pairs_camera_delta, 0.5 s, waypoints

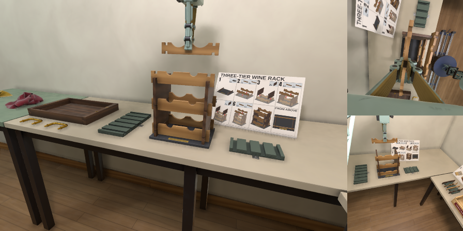R 68 -312 809, -3 95 32, -33 30 -90, 11. Base. Camera 377, 1 -94 -33

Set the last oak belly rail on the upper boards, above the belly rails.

position x=+7 y=+69 z=+26 rotation rx=+0.5 ry=+0.4 rz=-0.9 grip=-11 | base forward=+0 left=+0 turn_left=+0.0
